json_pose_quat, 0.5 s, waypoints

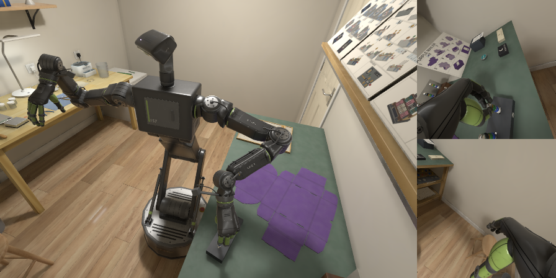R 255 -440 342, 0 0 -100, 100 0 0, 96, tips 15 -12 123, 21 106 124, 4 106 125, -13 107 122, -28 104 102. L 456 365 95, 0 1 -100, -93 -37 0, 5, tips 16 -38 123, 24 -60 125, 5 -56 124, -10 -41 58, -21 -39 53. Base. Camera 850 362 835, -79 -15 -60, -23 97 6
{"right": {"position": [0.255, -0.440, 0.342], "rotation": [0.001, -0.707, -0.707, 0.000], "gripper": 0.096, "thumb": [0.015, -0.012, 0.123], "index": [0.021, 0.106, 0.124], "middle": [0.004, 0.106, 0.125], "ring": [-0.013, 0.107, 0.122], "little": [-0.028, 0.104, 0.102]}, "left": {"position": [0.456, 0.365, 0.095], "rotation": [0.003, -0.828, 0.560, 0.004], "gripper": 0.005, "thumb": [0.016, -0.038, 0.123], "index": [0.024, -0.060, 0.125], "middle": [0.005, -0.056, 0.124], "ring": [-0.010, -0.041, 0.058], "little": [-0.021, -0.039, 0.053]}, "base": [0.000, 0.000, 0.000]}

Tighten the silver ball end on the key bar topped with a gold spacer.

{"right": {"position": [0.256, -0.441, 0.342]}, "left": {"position": [0.455, 0.364, 0.094], "rotation": [0.004, -0.553, 0.833, 0.004], "gripper": 0.000, "thumb": [0.016, -0.048, 0.120], "index": [0.023, -0.053, 0.123], "middle": [0.006, -0.053, 0.123], "ring": [-0.010, -0.042, 0.056], "little": [-0.021, -0.041, 0.051]}}
